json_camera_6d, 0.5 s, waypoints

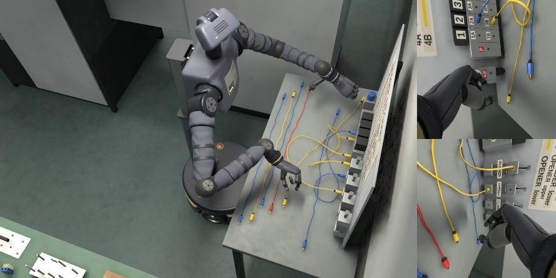R 363 213 1745, 9 98 18, 99 -8 -8, 12, tips 15 28 125, 15 66 125, 7 44 74, -10 40 66, -21 39 59. L 711 -224 1983, 72 13 68, -39 -74 55, 11, tips 16 -28 124, 16 -65 126, 6 -44 74, -10 -40 66, -21 -39 60. Base. Camera 1689, -11 -56 -82
{"right": {"position": [0.363, 0.213, 1.745], "rotation": [0.068, -0.186, 0.980, 0.994, -0.076, -0.083], "gripper": 0.012, "thumb": [0.015, 0.028, 0.125], "index": [0.015, 0.066, 0.125], "middle": [0.007, 0.044, 0.074], "ring": [-0.010, 0.040, 0.066], "little": [-0.021, 0.039, 0.059]}, "left": {"position": [0.711, -0.224, 1.983], "rotation": [-0.573, 0.662, 0.482, -0.390, -0.738, 0.550], "gripper": 0.011, "thumb": [0.016, -0.028, 0.124], "index": [0.016, -0.065, 0.126], "middle": [0.006, -0.044, 0.074], "ring": [-0.010, -0.040, 0.066], "little": [-0.021, -0.039, 0.060]}, "base": [0.000, 0.000, 0.000]}

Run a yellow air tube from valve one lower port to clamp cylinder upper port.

{"right": {"position": [0.345, 0.256, 1.783], "rotation": [0.306, -0.170, 0.937, 0.939, 0.215, -0.268], "gripper": 0.012, "thumb": [0.015, 0.028, 0.125], "index": [0.015, 0.066, 0.125], "middle": [0.007, 0.044, 0.074], "ring": [-0.010, 0.040, 0.065], "little": [-0.021, 0.039, 0.059]}, "left": {"position": [0.794, -0.219, 2.052], "rotation": [-0.524, 0.737, 0.427, -0.516, -0.673, 0.530], "gripper": 0.011, "thumb": [0.016, -0.028, 0.124], "index": [0.015, -0.065, 0.126], "middle": [0.007, -0.044, 0.074], "ring": [-0.010, -0.040, 0.066], "little": [-0.021, -0.039, 0.060]}, "base": [0.000, 0.000, 0.000]}
